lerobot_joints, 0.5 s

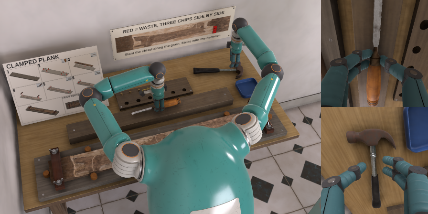R joints 100 75 -53 61 86 -100 -155, 616 -446 48, 0 0 -100, -96 26 0, 30, tips 0 -24 146, 12 23 147, -12 23 147. L joints 116 44 -66 107 -86 98 88, 448 16 47, 0 0 -100, 100 -1 0, 12, tips 0 16 145, 12 -11 146, -12 -15 147. Torso joints 334. Base. Camera -617 343 1376, 61 -20 -77, -30 -95 0
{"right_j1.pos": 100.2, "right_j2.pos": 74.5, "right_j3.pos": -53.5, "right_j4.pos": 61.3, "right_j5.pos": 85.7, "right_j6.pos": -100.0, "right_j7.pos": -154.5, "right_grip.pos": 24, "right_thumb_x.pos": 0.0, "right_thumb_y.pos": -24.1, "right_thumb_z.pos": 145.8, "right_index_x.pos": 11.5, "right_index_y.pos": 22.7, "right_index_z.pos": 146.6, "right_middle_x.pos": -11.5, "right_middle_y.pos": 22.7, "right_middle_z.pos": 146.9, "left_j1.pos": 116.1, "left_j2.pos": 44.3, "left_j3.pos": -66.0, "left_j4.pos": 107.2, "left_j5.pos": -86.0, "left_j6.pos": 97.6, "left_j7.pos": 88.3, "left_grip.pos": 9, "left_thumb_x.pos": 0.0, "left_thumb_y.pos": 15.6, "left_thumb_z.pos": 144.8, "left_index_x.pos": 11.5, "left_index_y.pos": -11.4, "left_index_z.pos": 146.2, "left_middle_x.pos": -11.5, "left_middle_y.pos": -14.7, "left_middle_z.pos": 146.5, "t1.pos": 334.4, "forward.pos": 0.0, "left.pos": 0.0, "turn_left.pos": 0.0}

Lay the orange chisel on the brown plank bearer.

{"right_j1.pos": 100.2, "right_j2.pos": 74.6, "right_j3.pos": -53.5, "right_j4.pos": 61.4, "right_j5.pos": 85.7, "right_j6.pos": -100.1, "right_j7.pos": -154.5, "right_grip.pos": 24, "right_thumb_x.pos": 0.0, "right_thumb_y.pos": -24.1, "right_thumb_z.pos": 145.8, "right_index_x.pos": 11.5, "right_index_y.pos": 22.8, "right_index_z.pos": 146.5, "right_middle_x.pos": -11.5, "right_middle_y.pos": 22.8, "right_middle_z.pos": 146.8, "left_j1.pos": 115.4, "left_j2.pos": 44.1, "left_j3.pos": -66.5, "left_j4.pos": 107.3, "left_j5.pos": -86.9, "left_j6.pos": 97.0, "left_j7.pos": 88.2, "left_grip.pos": 0, "left_thumb_x.pos": 0.0, "left_thumb_y.pos": -0.7, "left_thumb_z.pos": 137.4, "left_index_x.pos": 11.5, "left_index_y.pos": 0.6, "left_index_z.pos": 141.0, "left_middle_x.pos": -11.5, "left_middle_y.pos": -1.1, "left_middle_z.pos": 141.5, "t1.pos": 334.4, "forward.pos": 0.0, "left.pos": 0.0, "turn_left.pos": 0.0}
